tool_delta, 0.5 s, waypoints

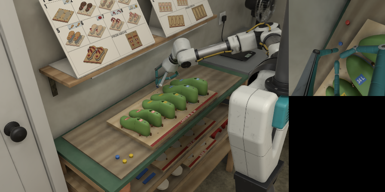R 35 739 1323, -41 83 37, 62 55 -56, 9, tips 0 0 199, 14 8 146, -14 8 146. Base. Camera 785, -3 53 85, 100 5 0

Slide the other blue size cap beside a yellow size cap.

R508508524498513496501t500500500i500500500m500500500 B500500500
